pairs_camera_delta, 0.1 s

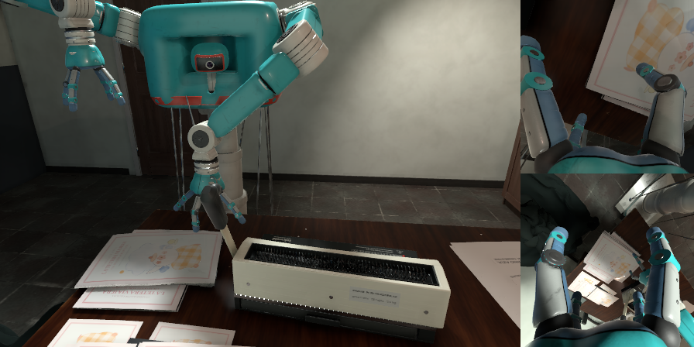R -401 -174 821, 3 93 37, 98 3 -17, 126, tips 0 -73 123, 72 0 123, 0 72 123, -72 0 123. L -133 115 878, -2 95 30, -37 28 -89, 102, tips 0 58 123, 96 0 109, 0 -58 123, -96 0 109. Camera 1252, -3 -93 -36

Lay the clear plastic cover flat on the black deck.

R: position x=+0 y=+0 z=+0 rotation rx=-0.1 ry=+0.0 rz=+0.0 | L: position x=-46 y=+12 z=+13 rotation rx=-0.1 ry=+0.0 rz=+0.1 grip=+1 thumb thumb_x=+0 thumb_y=-1 thumb_z=+0 index index_x=+1 index_y=+0 index_z=-1 middle middle_x=+0 middle_y=-1 middle_z=+0 ring ring_x=-1 ring_y=+0 ring_z=-1
